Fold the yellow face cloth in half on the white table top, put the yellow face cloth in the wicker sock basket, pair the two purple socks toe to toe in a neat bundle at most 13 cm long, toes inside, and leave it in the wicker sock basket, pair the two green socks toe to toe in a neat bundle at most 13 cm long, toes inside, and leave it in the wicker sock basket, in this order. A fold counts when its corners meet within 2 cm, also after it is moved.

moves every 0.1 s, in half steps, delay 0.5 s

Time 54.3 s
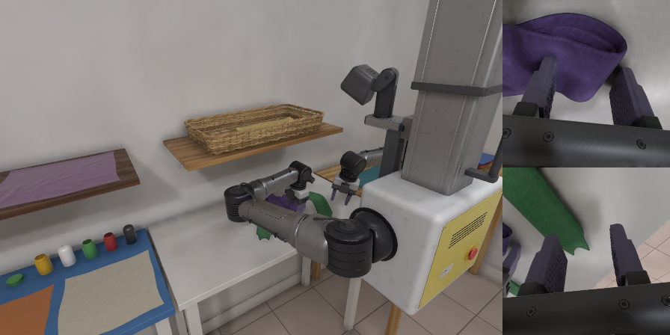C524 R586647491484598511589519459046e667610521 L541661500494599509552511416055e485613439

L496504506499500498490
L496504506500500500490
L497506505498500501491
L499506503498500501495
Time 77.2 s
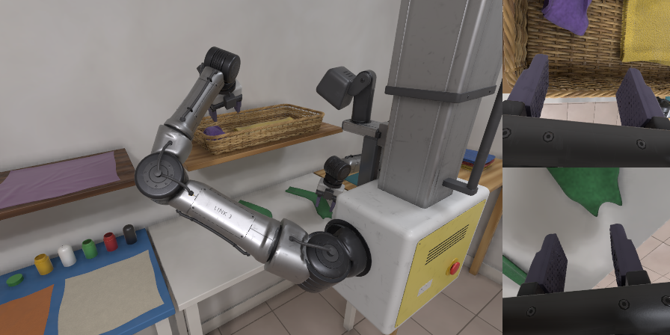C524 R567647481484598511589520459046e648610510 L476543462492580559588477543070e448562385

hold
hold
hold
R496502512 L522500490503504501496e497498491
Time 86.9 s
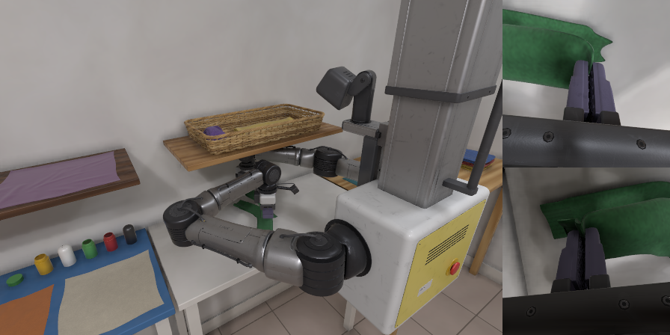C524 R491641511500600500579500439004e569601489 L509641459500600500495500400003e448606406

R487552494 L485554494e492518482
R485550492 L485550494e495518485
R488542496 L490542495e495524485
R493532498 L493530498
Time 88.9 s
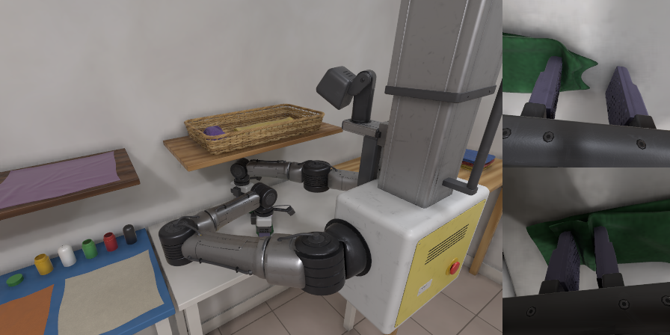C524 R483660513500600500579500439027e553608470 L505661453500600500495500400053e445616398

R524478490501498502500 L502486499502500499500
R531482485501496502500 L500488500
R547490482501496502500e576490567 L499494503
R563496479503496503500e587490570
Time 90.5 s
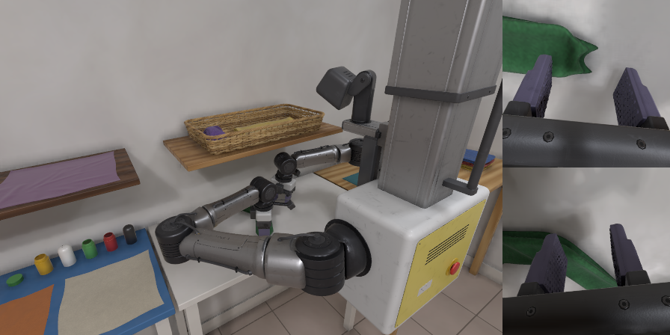C524 R531648495491599507586511450045e614600510 L505653454501600505495505400064e444612397

R588498468503494503500 L501500502502500499500
R571498474503496503500
R545498483501496502500
R519498494500498500500
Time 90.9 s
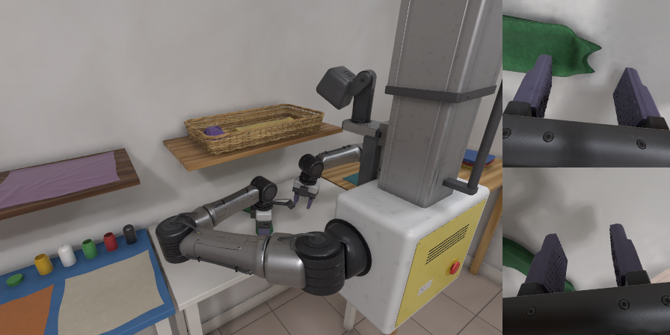C524 R552647487487599509588516455045e634599512 L505653455500600506494506400064e444612397

R502500499
hold
hold
L502516506
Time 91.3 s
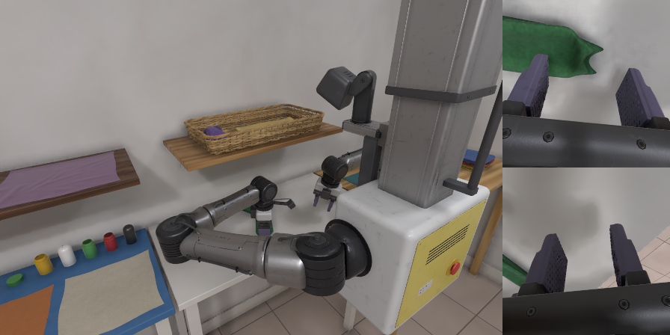C524 R567647481484598511589519459045e649599510 L505653455501600507494507400070e444612397

L503530509500498500500
L503532508
L501526502500498500500
L500522500
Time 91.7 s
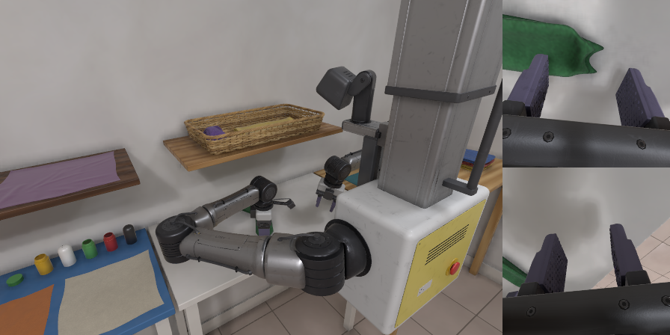C524 R567647481484598511589519459045e649599510 L505653455501600507494507400070e444612397

L498518501500500500460
L500510506500500500460
L499506511500500500460
L501504515
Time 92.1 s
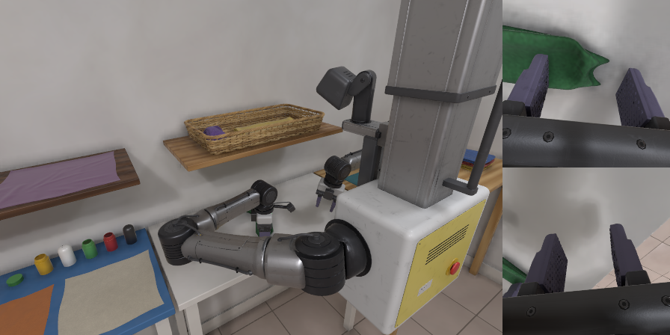C524 R567647481484598511589519459045e649599510 L505659457500600507496507400070e445616398

L502504518502500499460
L501504516502500499460
L502502512500500500490
L501504510500500500490
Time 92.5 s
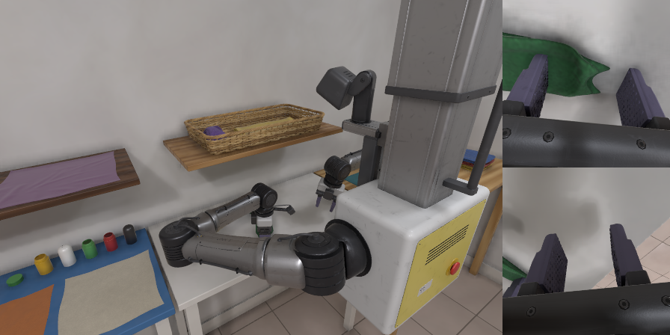C524 R567647480484598511589519459045e649599510 L505661457500600506496506400064e446617399

L501504510500500500490
L501504510498500501490
L501504510498500501493
L501504508500500500493
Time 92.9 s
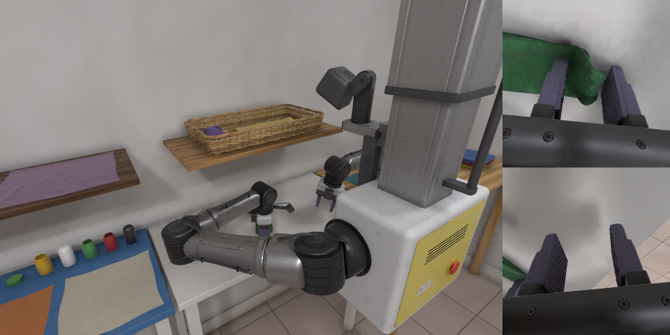C524 R567647481484598511589519459045e649599510 L505661461500600507496507400029e447617401

L499504504500500500493
L500504500
hold
hold
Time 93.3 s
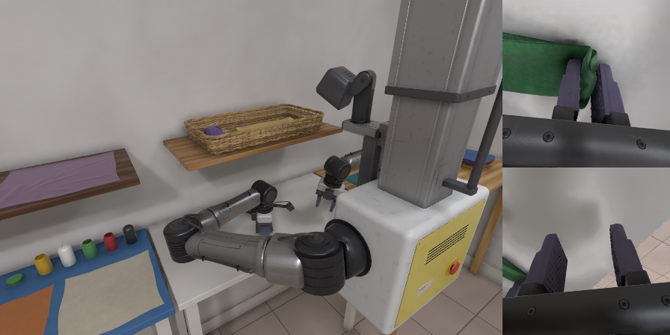C524 R567647481484598511589519459045e649599510 L506661463500600507496507400015e448617402

hold
L499486511497496499500
L498466526496490499500
L498450539494484500500
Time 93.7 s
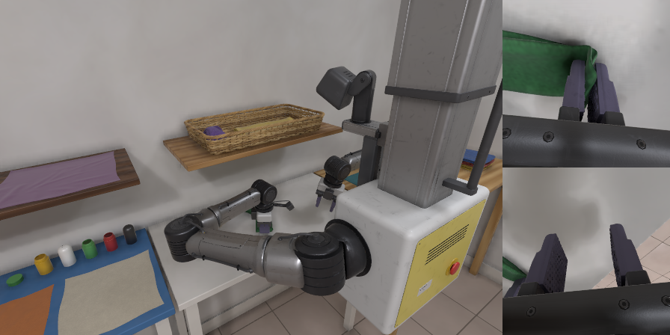C524 R567647481484598511589519459045e649599510 L505661464500600508496508400008e448617403

L496446546494482500500
L496450552489478499500e523468543
L496462556484474497500e532468552
L496472563482472496500
L495480565480470496500
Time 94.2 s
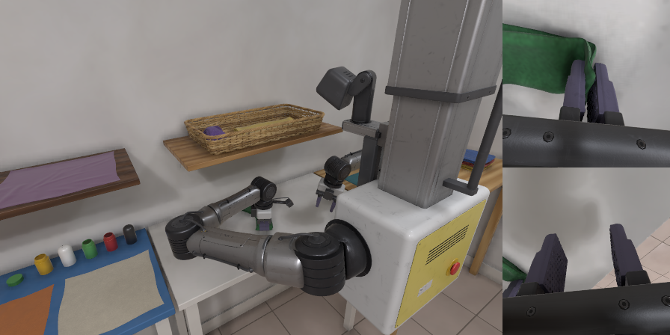C524 R567647480484598511589519459045e649599510 L505656467500600505501505400007e449614407

L489494563479468494500
L483506556478470492500
L475518551478470491500
L472526548480472490500
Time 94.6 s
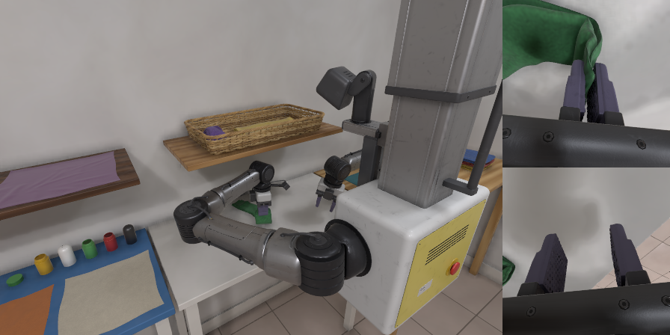C524 R567647481484598511589519459045e649599510 L504647479501600496518496402007e456608417

L472532543482476491500
L476532536485482492500
L482532527490490495500
L487530519492496496517
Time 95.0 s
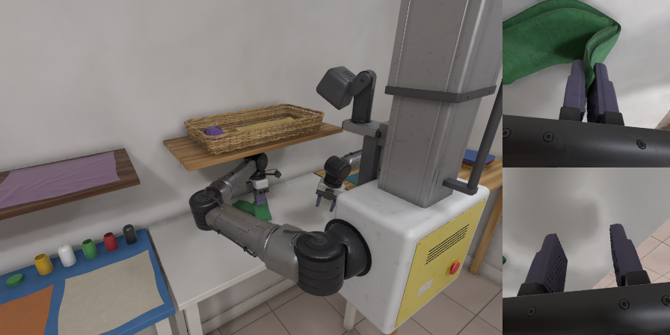C524 R567647481484598511589519459045e649599510 L502646492509598481539479410007e465608427

L491520511
hold
L495500504
L496498506
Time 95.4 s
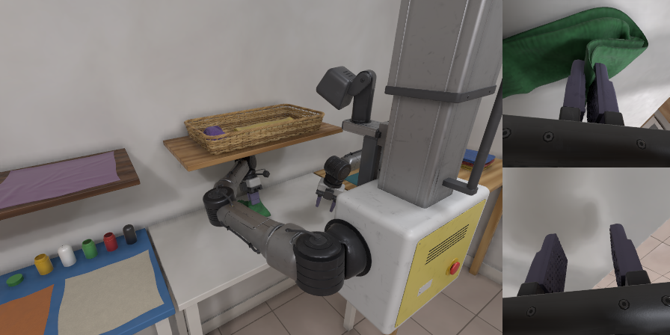C524 R567647481484598511589519459045e649599510 L496652500519594471551465421007e473611434

L496498508
L495496510503500501500
L487494519511500507500
L482490527522500514509
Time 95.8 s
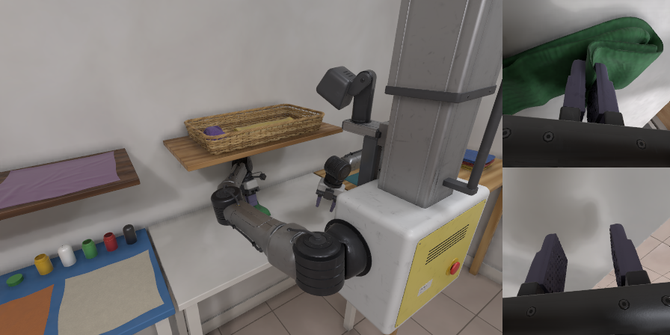C524 R567647481484598511589519459045e649599510 L495656502521593468551462422015e476612436

L486478520527500516500
L497466503527500516519e457470472
L513466481525504517500e449476460
L530474456524508515519e441488450
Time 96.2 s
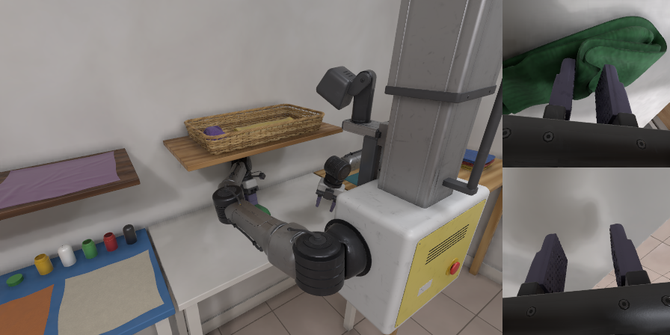C524 R567647481484598511589519459045e649599510 L493655504520593470551464422024e477611437

L544490437523510513500e438496443
L549506426523512511504
L543506435518512509500
L535504452513510506500
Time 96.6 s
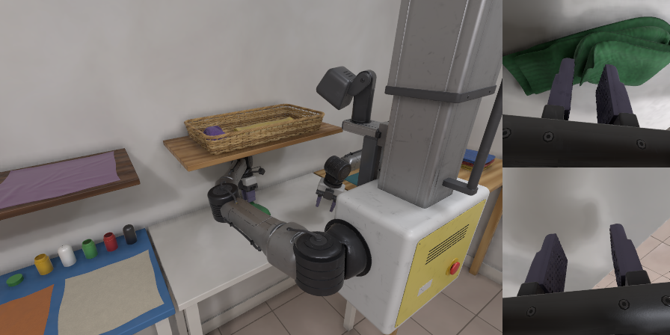C524 R567647481484598511589519459045e649599510 L492650507508599488554485417035e470606431

L519504475506506504500
hold
hold
hold
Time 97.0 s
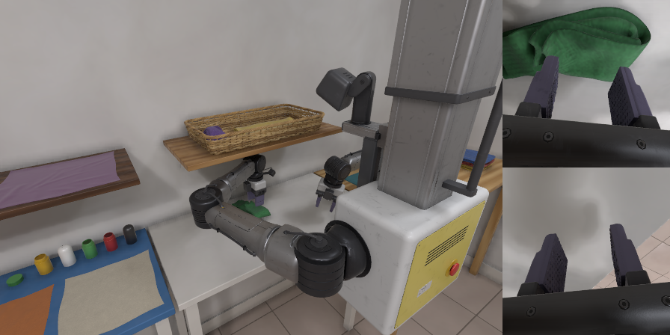C524 R567647480484598511589519459045e649599510 L501648494498600505547506412052e459606421

L496514501
L492530501500500500503
L490538501
L492536501
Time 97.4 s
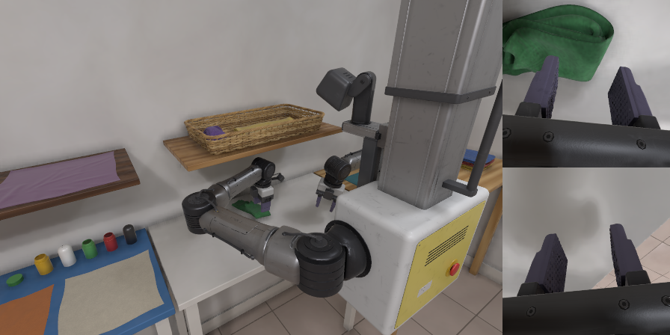C524 R567647481484598511589519459045e649599510 L504649489495599509544511411052e457606419

L496530501
L500524500500500500503
L500522500
L500520500500500500460
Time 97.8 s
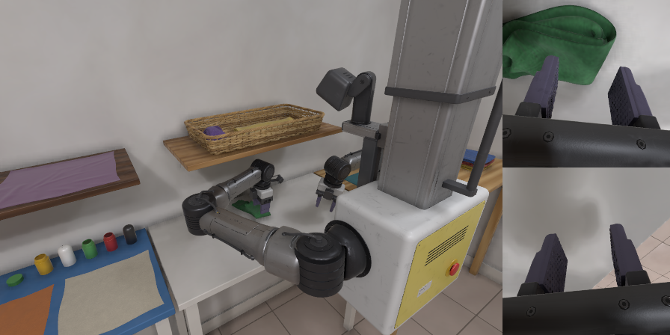C524 R567647481484598511589519459045e649599510 L503653489495599509544510411052e457609419

L499512504500500500460
L498504507500500500460
L496504508500500500490
L496506506500500500490
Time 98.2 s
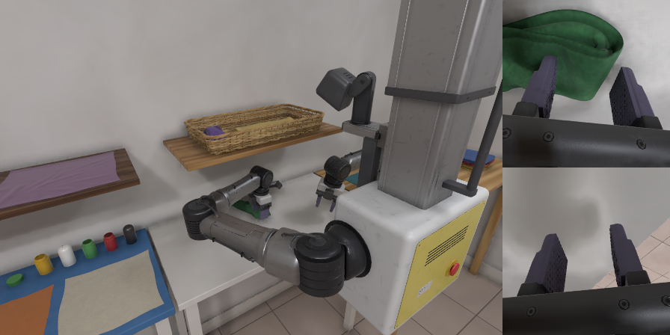C524 R567647481484598511589519459045e649599510 L502659489495599509544510411055e457612418

L496506506497500499490
L496506506497500499491
L495504510500500500490
L495504510500500500490
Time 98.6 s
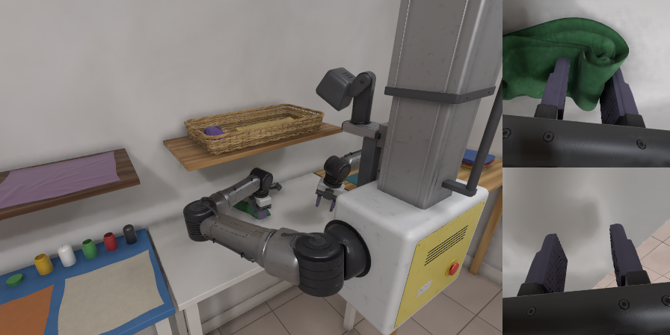C524 R567647481484598511589519459045e649599510 L501660491495599510544511411024e458613419

L497506505498500501491
L501506497498500501495
L501506497500500500492
L500506500499500498491
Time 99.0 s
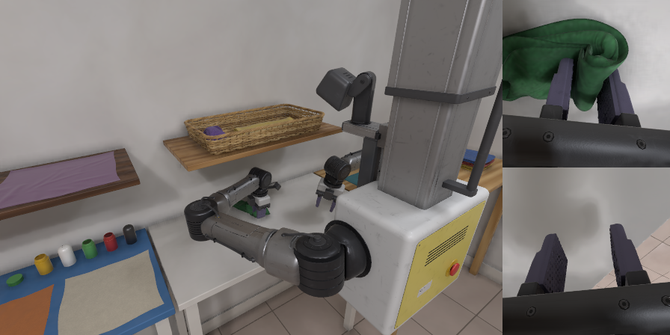C524 R567647481484598511589519459045e649599510 L501660492496599510544511411023e458613419

L501506497497500499495
hold
L501506497500500500495
hold
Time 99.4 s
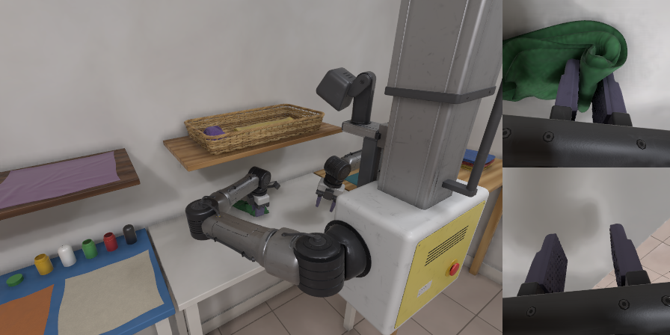C524 R567647481484598511589519459045e649599510 L500660493495599510544511411015e458613420

hold
L496488501496492499500
L490472508493486498500
L484458514495480497500e505472509
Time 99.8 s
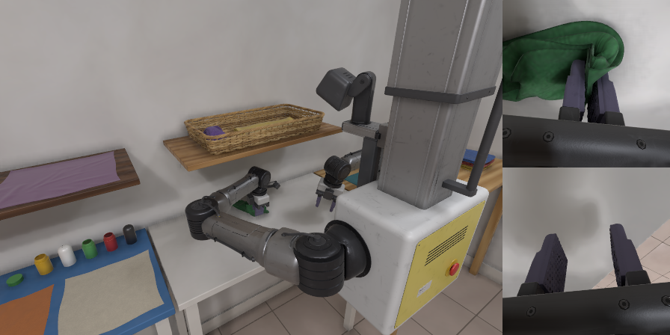C524 R567647481484598511589519459045e649599510 L500660493495599510544511411007e459613420

L481454519497476497500
L478458522500472500500
L475470525501468502500
L472476529503466503500
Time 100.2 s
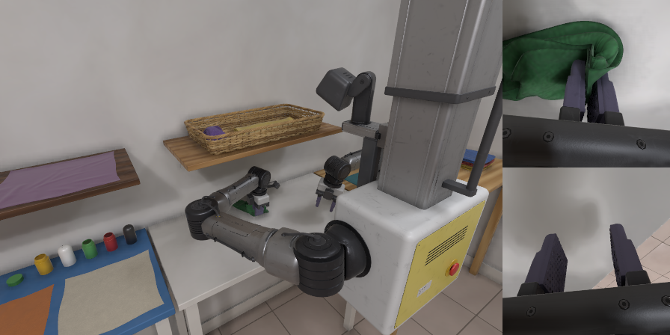C524 R567647481484598511589519459045e649599510 L500658494496600508547509412007e459611421

L470482531506466504500
L470492531507466508500
L472500529508466510500
L472508529508468510500
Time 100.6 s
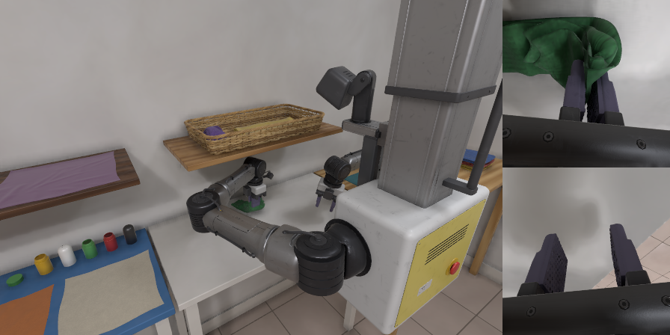C524 R567647481484598511589519459045e649599510 L495650498495600506562507422007e461606423

L472512529505470509500
L475518525504478507500
L480522522504484505500
L482528517
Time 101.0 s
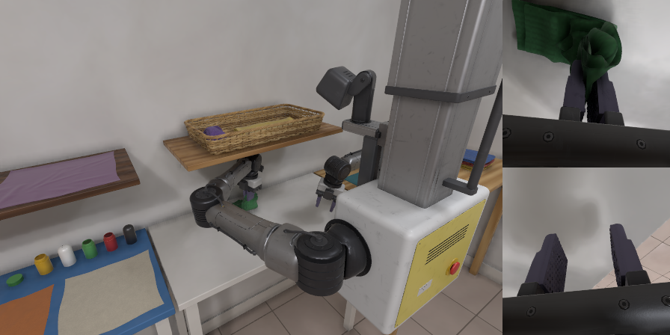C524 R567647481484598511589519459045e649599510 L489647504489599508579513440007e463605426

L487528511501498502523
L492518507
L495506504
L497500503
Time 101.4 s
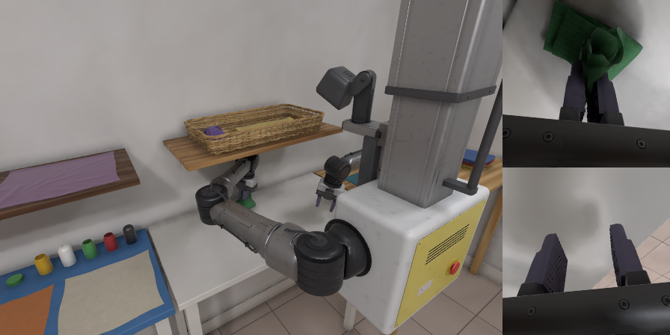C524 R567647481484598511589519459045e649599510 L484650510482598509588520456007e467606429

L494500502
L494500502
L492498503501498502500e500492500
L489492506506500513500e497484499
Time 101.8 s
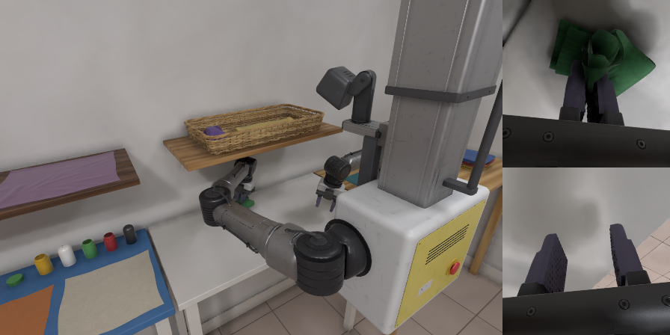C524 R567647481484598511589519459045e649599510 L481654512481598509589521458014e468608430

L485484507512500523508
L489474504513500525500
L498468501508500518525
L509462497501500504500
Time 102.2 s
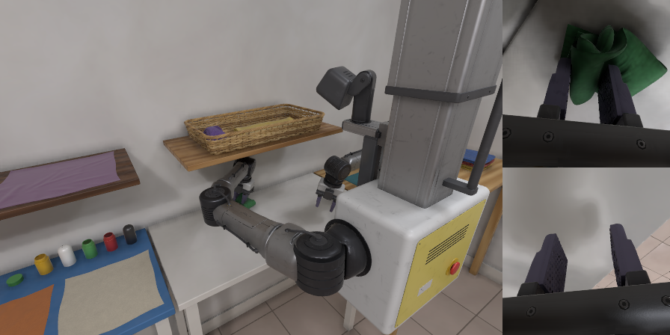C524 R567647481484598511589519459045e649599510 L480654513481598509589521459030e468607430

L521462493494500489525
L528472489490500478500
L530486488489494472531
L518496492499464477500
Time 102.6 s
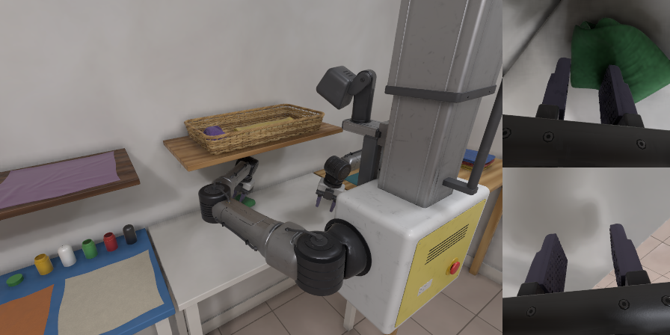C524 R567647481484598511589519459045e649599510 L478650514467593516584537461041e467603429

L508498497512430485500
L500500500516412490500e499502498
L500500500516410492500
L500500500516410492500
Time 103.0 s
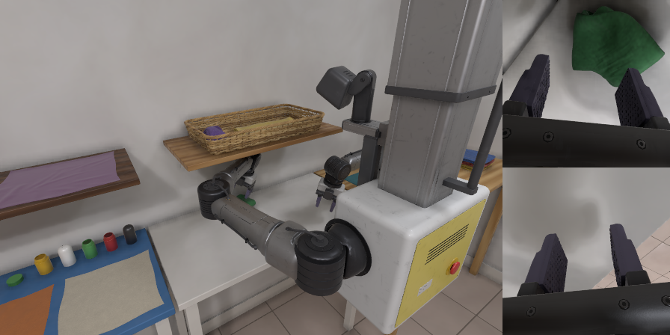C524 R567647481484598511589519459045e649599510 L482644512475596512587527460075e467602429

L500500500518410492500
L500502500518410492500
L500500500516416492500
L500500500509446497500
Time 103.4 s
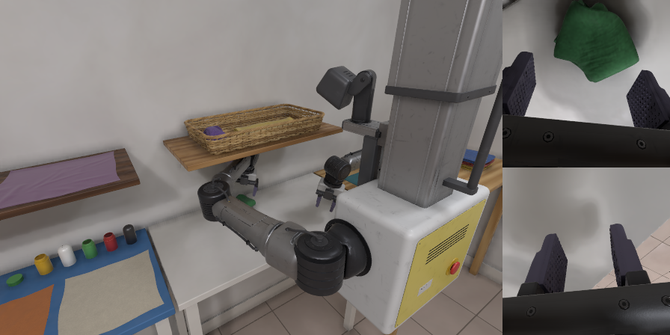C524 R567647481484598511589519459045e649599510 L484643511481598509598518510094e467603430

L500500500504478499500
hold
hold
L497512503494500489500
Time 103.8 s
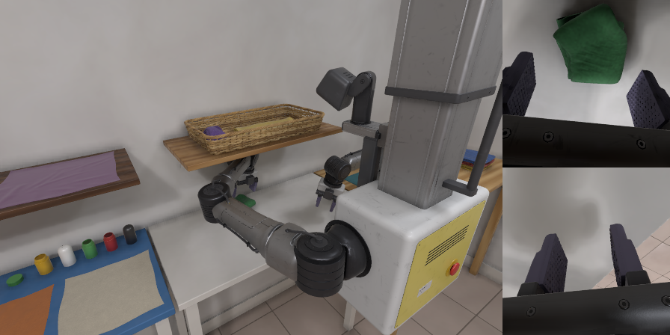C524 R567647481484598511589519459045e649599510 L484643511481598509572507569094e468606430

L499524509491500480500
L499532511490500476500
L499534509490498478500
L499540504493498485500e513516508
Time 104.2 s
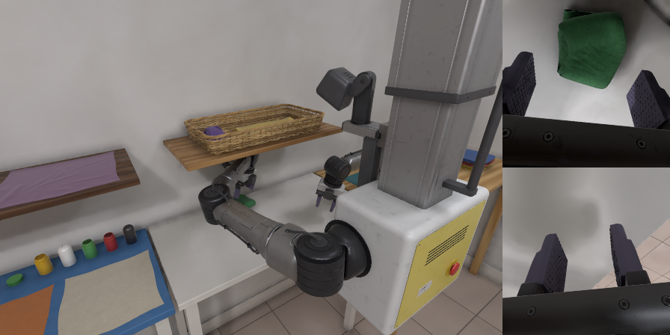C524 R567647481484598511589519459045e649599510 L484643511481598509559504581094e468606430

L499544503497500492500e508518504
L501544502e504520501
L500540500e502520499
L500532500e502516499
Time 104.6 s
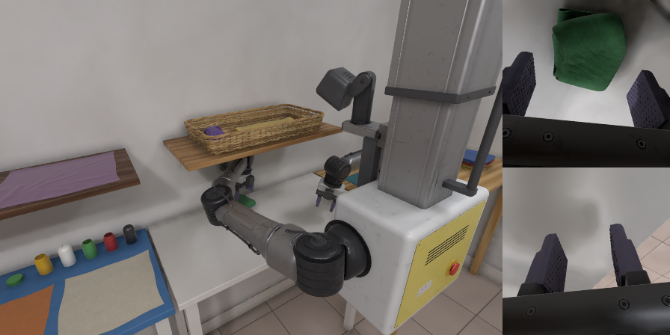C524 R567647481484598511589519459045e649599510 L483648513495600502559501581094e471610432

L500524500e502512499
L500512500
hold
hold
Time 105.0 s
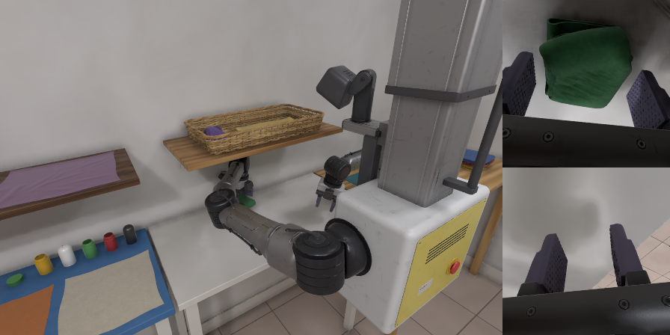C524 R567647481484598511589519459045e649599510 L483657513500600500559500581094e472614432

L500500500500500500460
L500500500500500500460
L500500500500500500460
hold
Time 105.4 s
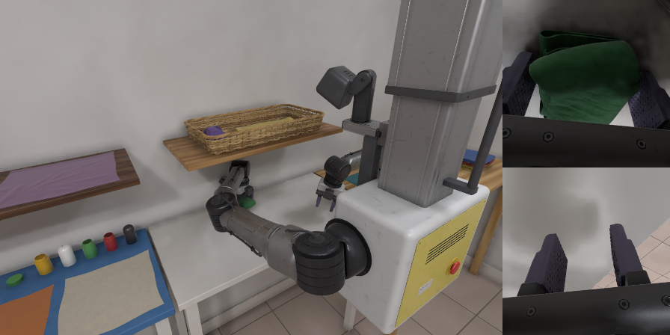C524 R567647481484598511589519459045e649599510 L483662513500600500559500581094e472616432

L500500500500500500460
L500500500500500500490
L500500500500500500490
L500500500500500500490
L500500500500500500490
L500500500500500500490
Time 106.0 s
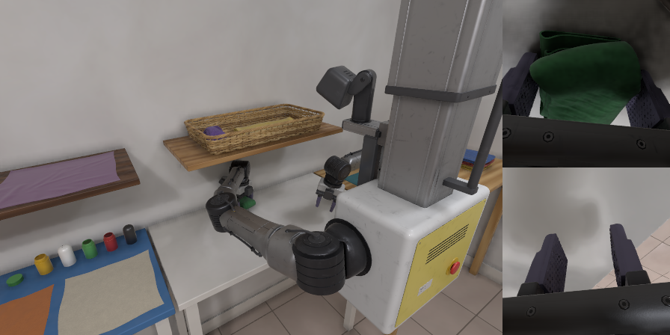C524 R567647481484598511589519459045e649599510 L483662513500600500559500581078e472616432

L500500500500500500490
L500500500500500500490
L500500500500500500490
L500500500500500500490
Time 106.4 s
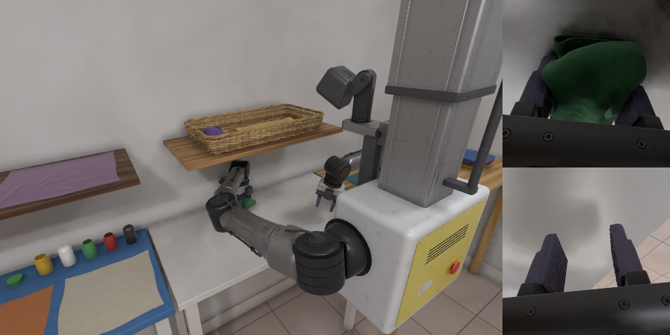C524 R567647481484598511589519459045e649599510 L483662513500600500559500581050e472616432

L500500500500500500490
L500500500500500500490
L500500500500500500492
hold
